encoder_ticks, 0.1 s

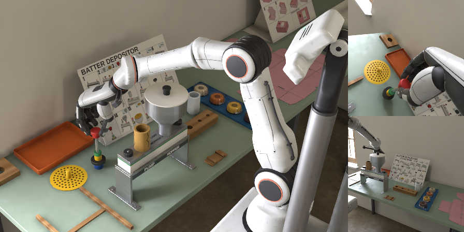R joints -1 19 102 20 30 -49, 702 78 169, 1 -1 -100, 93 36 1, 26, tips 22 43 176, 31 89 178, 6 91 178, -18 83 173, -39 86 155. Torso joints 495. Base. Camera -333 1040 1276, 48 -65 -60, -79 -61 3
2034,2260,3213,2274,2387,1488,26,22,43,176,31,89,178,6,91,178,-18,83,173,-39,86,155,495,0,0,2048

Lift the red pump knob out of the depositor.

2034,2259,3215,2274,2386,1489,12,23,50,174,30,85,177,5,88,177,-18,83,173,-39,86,155,494,0,0,2048
